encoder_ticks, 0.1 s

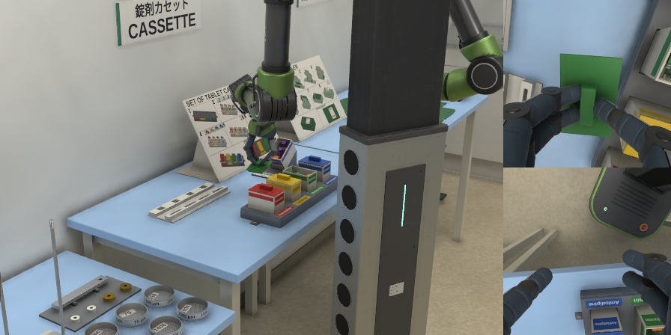R joints -26 -40 123 -40 -81 -88, 222 -229 153, 0 1 -100, -49 87 1, 68, tips 0 -43 145, 12 42 147, -12 42 147. L joints -13 -3 91 30 -105 55, 408 93 119, 13 1 -99, -76 -64 -11, 9, tips 0 14 145, 12 -13 146, -12 -12 146. Torso joints 829. Base. Camera -1414 1069 860, 83 -43 -35, -46 -89 0
1757,1587,3443,1594,1121,1049,68,0,-43,145,12,42,147,-12,42,147,1895,2020,3081,2389,852,2674,9,0,14,145,12,-13,146,-12,-12,146,829,0,0,2048

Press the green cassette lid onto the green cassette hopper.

1756,1587,3443,1594,1121,1050,68,0,-43,145,12,42,147,-12,42,147,1856,1980,3154,2464,961,2929,0,0,5,141,12,-7,143,-12,-5,143,829,0,0,2048
